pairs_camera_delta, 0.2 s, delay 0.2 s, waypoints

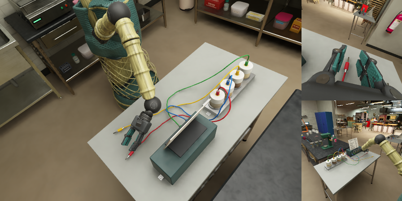R -105 221 972, -50 87 -1, -77 -44 47, 40. Camera 968, -15 -59 -79

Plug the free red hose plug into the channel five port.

position x=+3 y=+9 z=+12 rotation rx=+0.1 ry=-0.4 rz=-0.9 grip=-10
